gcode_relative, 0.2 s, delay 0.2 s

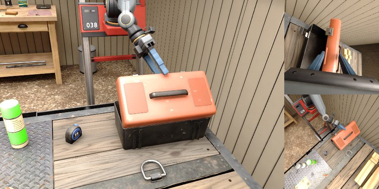R 609 52 276, 63 41 -66, 73 -3 68, 61. Camera 1423 -349 713, -80 31 -52, 32 94 7

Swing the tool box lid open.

G91 G1 X44.7 Y-1.8 Z10.3 A-0.6 B1.7 C-0.4 S57.8
